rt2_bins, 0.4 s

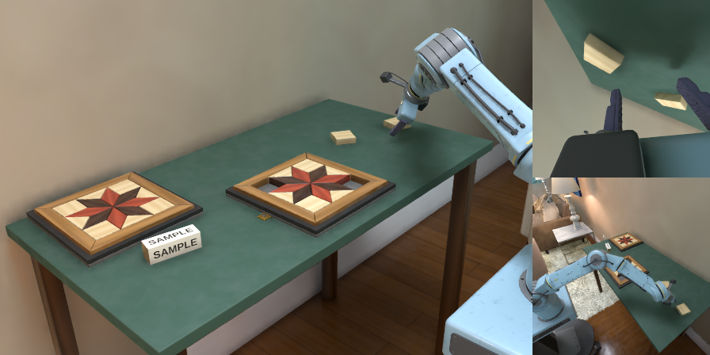R 702 -422 69, 62 -18 -76, -34 81 -47, 69. Base. Camera -181 957 659, 65 -62 -44, -70 -71 -4

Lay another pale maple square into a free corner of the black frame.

0 142 86 124 200 106 51 9 128 128 128
